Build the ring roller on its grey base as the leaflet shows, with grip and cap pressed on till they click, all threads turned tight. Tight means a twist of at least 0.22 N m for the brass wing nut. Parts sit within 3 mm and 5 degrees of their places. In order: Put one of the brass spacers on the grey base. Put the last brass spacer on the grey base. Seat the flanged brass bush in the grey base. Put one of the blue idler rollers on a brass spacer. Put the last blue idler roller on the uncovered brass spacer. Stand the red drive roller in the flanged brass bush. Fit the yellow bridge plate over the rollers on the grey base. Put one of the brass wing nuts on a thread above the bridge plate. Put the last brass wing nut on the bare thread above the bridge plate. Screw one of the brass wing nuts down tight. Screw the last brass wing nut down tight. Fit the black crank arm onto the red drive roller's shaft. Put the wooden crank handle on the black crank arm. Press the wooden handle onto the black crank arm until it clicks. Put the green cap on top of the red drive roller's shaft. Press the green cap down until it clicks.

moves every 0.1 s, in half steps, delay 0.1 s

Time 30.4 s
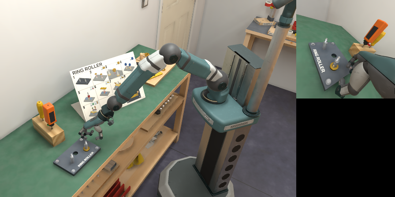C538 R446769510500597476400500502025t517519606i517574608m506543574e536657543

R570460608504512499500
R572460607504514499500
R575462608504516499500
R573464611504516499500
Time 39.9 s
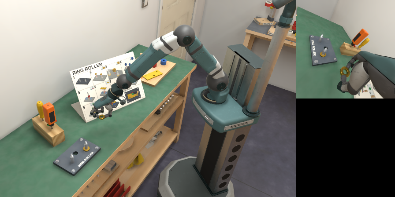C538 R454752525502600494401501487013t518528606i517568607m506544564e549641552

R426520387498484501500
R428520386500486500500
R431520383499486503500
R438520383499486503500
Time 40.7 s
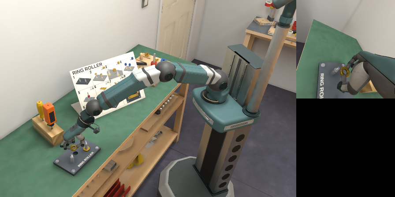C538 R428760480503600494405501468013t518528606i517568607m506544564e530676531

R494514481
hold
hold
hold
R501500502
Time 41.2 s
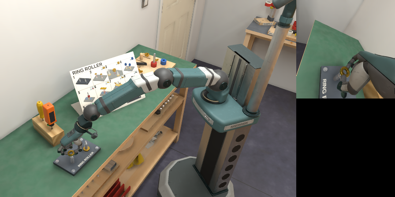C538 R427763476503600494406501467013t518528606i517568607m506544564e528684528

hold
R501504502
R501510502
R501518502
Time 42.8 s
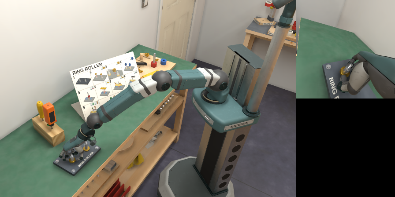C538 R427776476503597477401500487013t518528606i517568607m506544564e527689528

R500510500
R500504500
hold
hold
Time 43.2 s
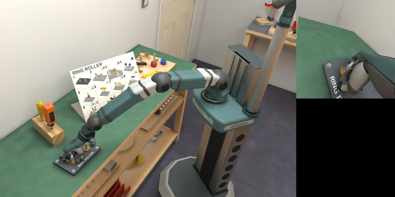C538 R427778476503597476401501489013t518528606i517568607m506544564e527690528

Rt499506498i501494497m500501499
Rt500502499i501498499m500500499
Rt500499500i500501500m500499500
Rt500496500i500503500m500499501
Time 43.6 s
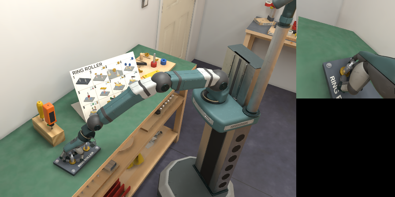C538 R427778476503597476401501489014t517528606i517568607m506545563e527690528

Rt499494501i499505500
Rt499492502i499506500m500500505
Rt499495501i499503500m500500506
Rt499496499m500499507
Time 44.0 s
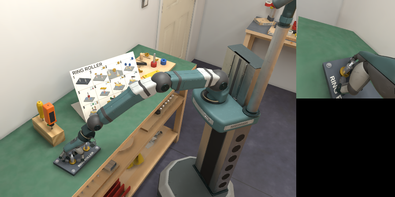C538 R427778476503597476401501489021t517522607i517573607m506544565e527690528

Rm500500506
hold
R500498500
R500484500t501501500m500500501
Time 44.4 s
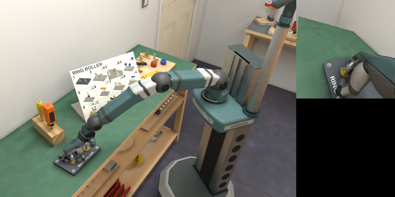C538 R427778476503597476401501489025t516519606i516574607m506543573e527690528

R500464500m500500501
R503434501
R510414505t499500500
R540428519
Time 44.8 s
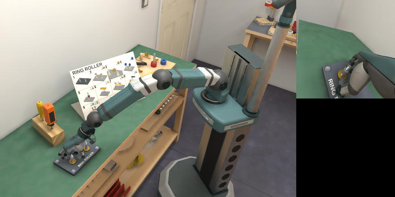C538 R427771476503597476401501489024t517520606i516574607m506544574e528684529

R570460534500500500500
R577506538
R567544533
R540554519
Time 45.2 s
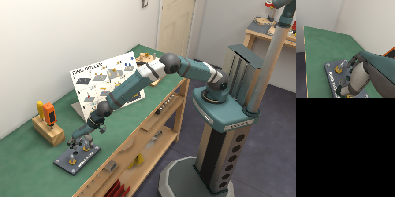C538 R440762482502597476401500489024t516519606i516574607m506544574e535665532

R517542507
R507524502
hold
hold
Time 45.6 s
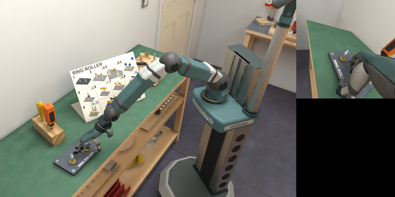C538 R445771485503597476401500489024t516519606i516574607m506544574e535665532

hold
Rt501500502i500501503
Rt502496509i498507511
Rt501486516i498519516
Rt501475515i499525513
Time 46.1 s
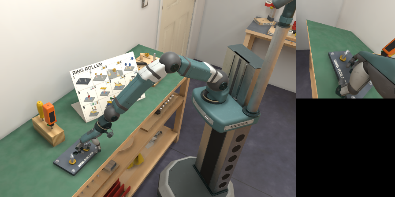C538 R445771485503597476401500489029t517517612i515579615m506544574e535665532

Rt501474508i501519506
Rt498482502i501512500
Ri501505499
hold
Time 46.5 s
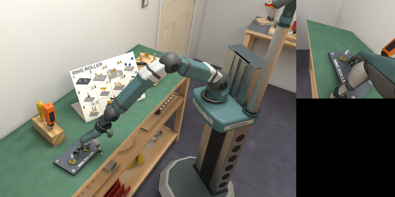C538 R445771485503597476401500489069t517489623i515604624m506544574e535665532

Rt499499500
hold
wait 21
R500482500t500511502i500485502
R501460504t500514502i500482502
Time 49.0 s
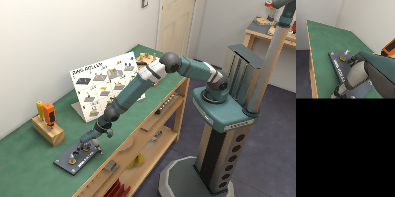C538 R445771485503597476401500489071t515488623i515605624m506544574e535665532

R512434524500504500500t500513501i500485501
R525418546500506500500t500508500i500489500
R544420572500508500500i500489500
R559432592500512500500t500503498i500489500
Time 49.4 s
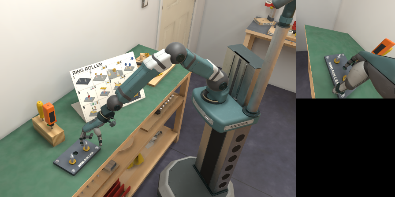C538 R449756492502597476400500492045t515504626i515585626m506544574e540655536

R568442602499514498500t500508500i500496500
R573446605499514498500t500511500i500497500
R575448604501514497500t500511500
R575450604501516497500t500499500i500497500
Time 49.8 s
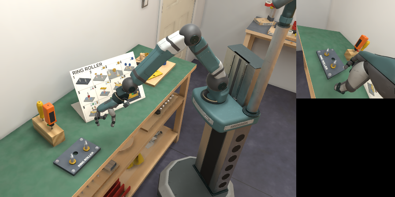C538 R464743513499597475400499502033t515512625i515577626m506544574e555637547

R575452608499518498500t500503500i500492499m500500499
R571454612499520498500t500500499i500498500m499500500
R568456615501522497500t500509499i500494499m500500499
R565460618501524497500t500504500i500504500m500500501
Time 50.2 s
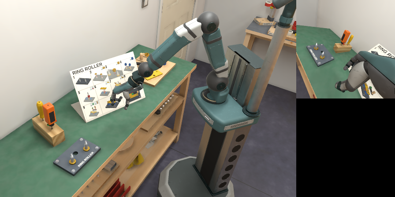C538 R480733536496597475401500517028t515515624i516572625m506544574e574626557

R564462620500528500500
R562464623500530500500
R563470625501532497500t500499500
R560474628501534497500
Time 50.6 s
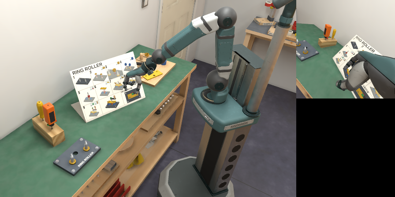C538 R493725560490597476407500537026t515518625i516575625m506544574e594621563

R557480631502536499500
R553486634502538499500
R550494637501540497500
R545502641501540497500
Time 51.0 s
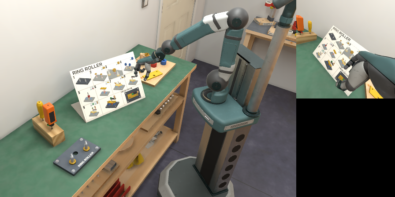C538 R505721587484596479420500560027t515518624i516576625m506544575e607621561

R543510642502540499500
R541514642502538499500
R541520642502538499500
R541524642502536499500
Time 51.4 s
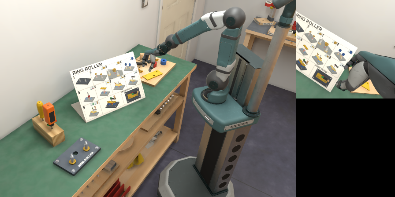C538 R512723615479596484440501580027t515518624i516576625m506544575e603621562

R539526641502534499500
R536530640502532499500
R532534639503528501500
R526536641503526501500
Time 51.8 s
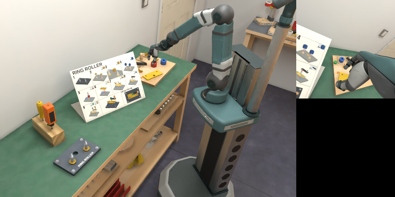C538 R519729644476596489461501592027t515518624i516576625m506544575e593622572

R520536641502522499500
R513538641502520499500
R506540639503518501500
R500540637503514501500
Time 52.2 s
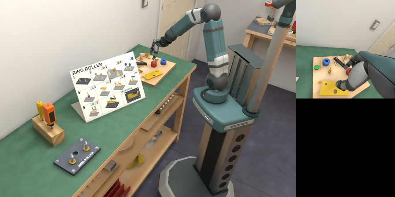C538 R521737673474596493476501597027t515518624i516576625m506544575e583628591

R491540635502512499500
R484542635500510500500
R482542634503510501500
R484544633503508501500
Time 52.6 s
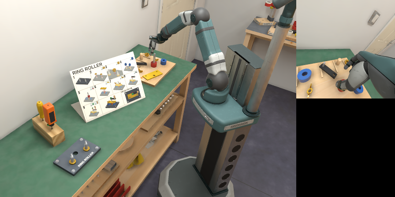C538 R518745701474596494484502599027t515518624i516576625m506544575e576641611

R486544633503508501500
R489546630503508501500
R494556613503508501500
R498566591503506501500
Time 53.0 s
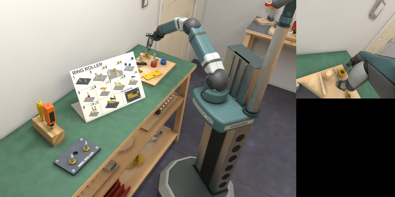C538 R515754728473596496490501599027t515518624i516576625m506544575e570663629

R499562555
R501550523503502501500
R504526505
hold
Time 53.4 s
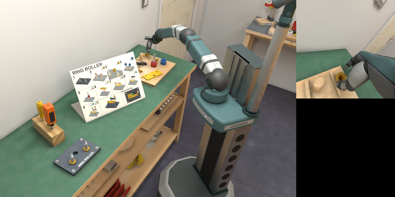C538 R514766738473596497492501600027t515518624i516576625m506544575e569682637

R503502501
hold
R500502500
R499508498
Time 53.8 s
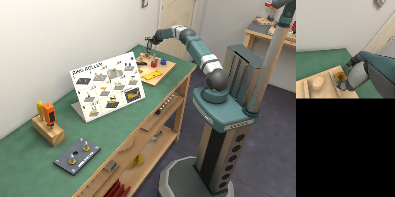C538 R514766738473596498492500600027t515518624i516576625m506544575e569683637

R501516497t500505500i500496500
R501520497
R500518500t500505500i500496500
R500512500t500505500i500496500
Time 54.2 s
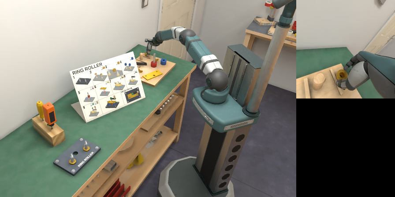C538 R515770738473596498492500600021t515521624i516573625m506544575e569684637

Ri500496500
Rt500499500i500496500
Rt500503499i500497499m500500499
Rt500508498i500493498m500500497
Rt501514497i501489497
Rm500500497
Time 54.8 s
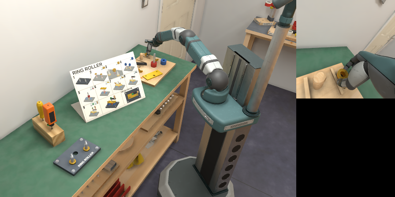C538 R515771738473596498492500600017t515524624i515569625m506544573e568685638

Rt501513497i502489498m500500497
R500496500m500500497
R499480498m500500497
R499460492i501488497m500500497
R502440466500498500500
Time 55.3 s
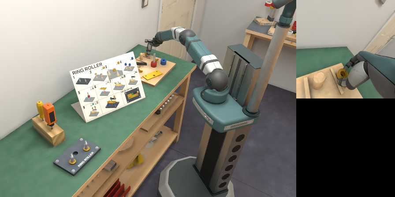C538 R515769738473596498492500600016t515525624i516570625m506544569e569684637

R504432434500496500500m500500497
R506438401500494500500
R510450379500492500500m500500497
R513458370499492498500
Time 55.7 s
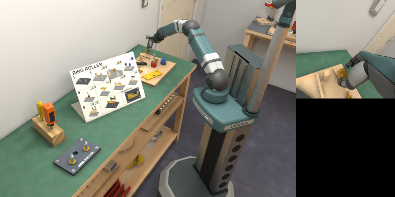C538 R516757725472596498490500599016t515525624i516570625m506544565e570664629

R517462369497492499500
R517464369497492499500m500501499
R515464369497490499500
R510462367497488499500
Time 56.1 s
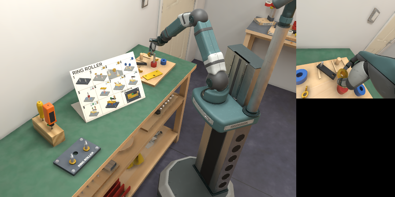C538 R519748697473596496484499599016t515525624i516570625m506544563e575642612

R504464367497488499500
R493466366498484501500
R485466366498482501500
R478468366497478499500
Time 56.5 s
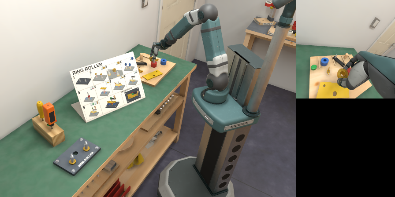C538 R521740669473596494474499597017t515525624i516570625m506545563e582629593

R472470366497476499500
R462472367497472499500
R456474367498470501500
R451476367498468501500
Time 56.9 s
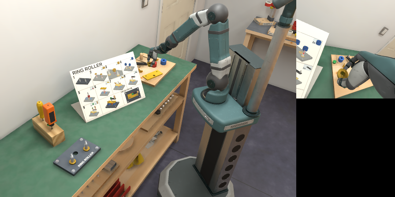C538 R516734641475596489458500591017t515525624i516570625m506545563e589623577

R447480368498466501500
R443484367498464501500
R442488365498464501500
R438492366498464501500
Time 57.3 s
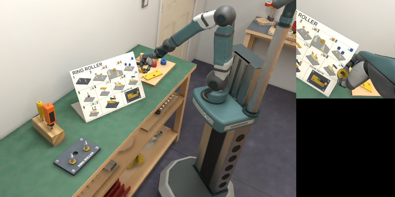C538 R507730613479596484437499578017t515525624i516570625m506545563e595621567

R435498368498464501500
R429504369498464501500
R427510370498466501500
R426514373498466501500
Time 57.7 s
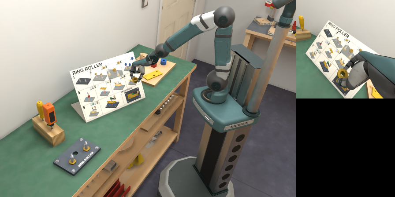C538 R494729587484596478419500558017t515525624i516570625m506545563e592622566

R424518373498468501500
R423520376498470501500
R423522376498472501500
R423524378498476501500
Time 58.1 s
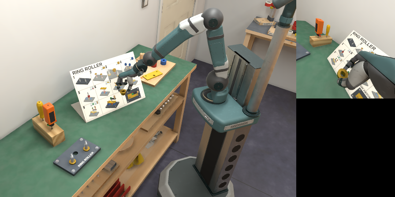C538 R479733562490596475407500538017t515525624i516570625m506545563e578625564

R422528380499478503500
R420530381499478503500
R419530383498480501500
R416532388498484501500
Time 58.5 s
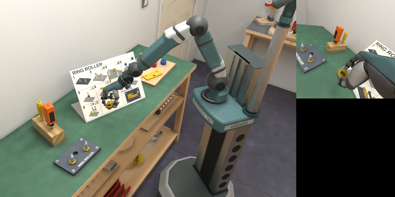C538 R462739537495596474402501521017t515525624i516570625m506545563e561632557

R413534391499484503500
R413536393499486503500
R415536393499486503500
R420544393499488503500
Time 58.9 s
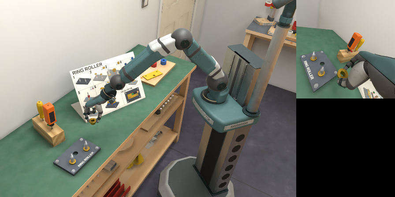C538 R444746514498596473400501510017t515525624i516570625m506545563e545646547

R428556399499488503500
R447574420499492503500
R466586446498494501500
R485574471
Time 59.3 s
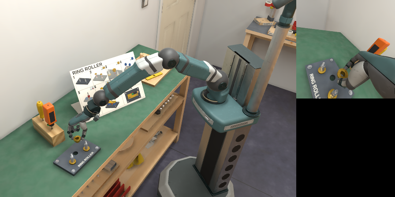C538 R430758494500596473400501501017t515525624i516570625m506545563e532666538

R495554491
R499528498499500503500
hold
hold
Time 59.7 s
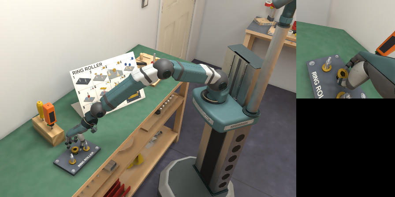C538 R427770491500596473400500500017t515525624i516570625m506545563e528676535

hold
R500502500
R502504499
R502506499
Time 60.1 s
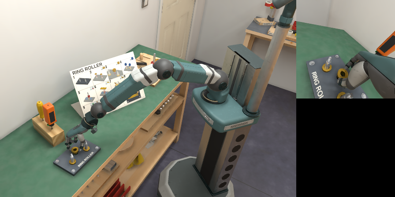C538 R427770491500596473400500500017t515525624i516570625m506545563e528676535

R500508500
R500510500
R500510500
R500508500
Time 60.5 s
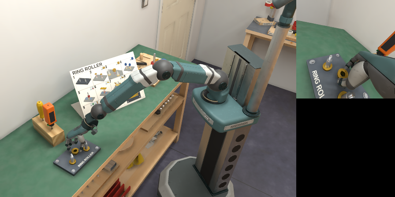C538 R428772491500596473400500500017t515525624i516570625m506545563e528677535

R500508500
R500506500
R500504500
hold
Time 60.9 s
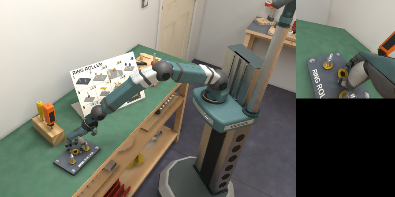C538 R428774491500596472400500500017t515525624i516570625m506545563e527678535

hold
R500504500t501506499i501494499
Rt500499500i500499500
Rt500498500i500502500
Rt500495500i500504500
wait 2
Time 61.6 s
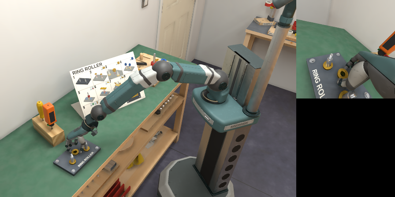C538 R428774491500596472400500500019t516524624i516572625m506545563e527679535

Ri500502500
Rt500497500
Ri500502500
hold
R500494500t499491501i499508500m500499505
R500476500t499490501i499509500m500500506
R502446508t499493500i499505500m500500506
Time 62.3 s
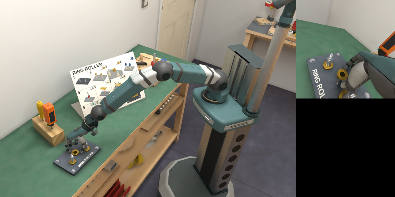C538 R428774491500596473400500500027t516519624i516576625m506544564e527678535

R509420522500504500500t500499500i500500501m500500506
R521412546498508501500i500498500m500499505
R537422576497514499500t500502500m500499504
R551438599496518499500m500500502
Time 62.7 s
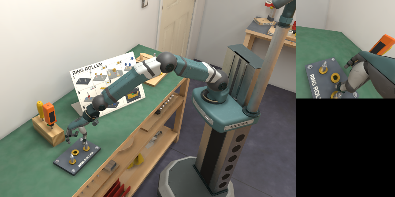C538 R430759496499596472400500503034t515513624i515581626m506544572e532666538

R561454611496520499500
R568464613496520499500
R571468610496522499500
R573468609496522499500
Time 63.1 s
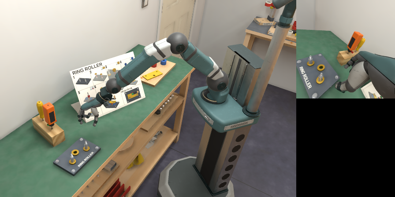C538 R442747518494595469401499517033t515514624i515580625m506544574e543647549

R573470611496524499500
R574470613496526499500
R572472614496526501500
R572474614496528501500
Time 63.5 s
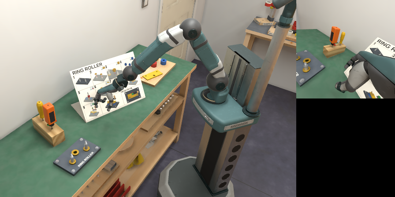C538 R458740541487593466406500534033t515514624i515580625m506544574e558634558

R572476614494530502500
R574478615494532502500
R575478617496532501500
R576480614496532501500
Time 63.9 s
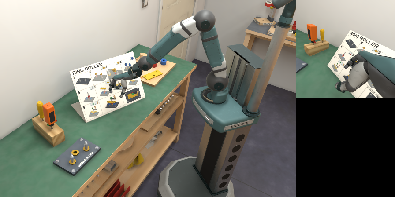C538 R473735564478591466416500554033t515514624i515580625m506544574e573626565

R576482614497536503500
R579484615495536504500
R581486615497538503500
R581490615497540505500
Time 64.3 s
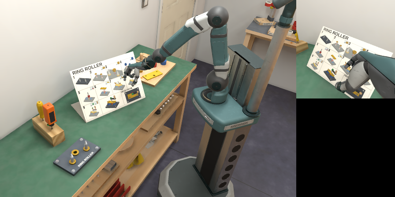C538 R489730588467589470432500574033t515514624i515580625m506544574e588622567

R581494615497542505500
R578500618497542505500
R572506622498542507500
R565512626498542507500
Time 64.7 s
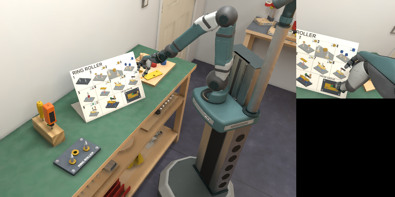C538 R506729611455587478457500590033t515514624i515580625m506544574e596621566

R560520628499540504500
R554524630500538506500
R550528631500536506500
R548534630502534506500
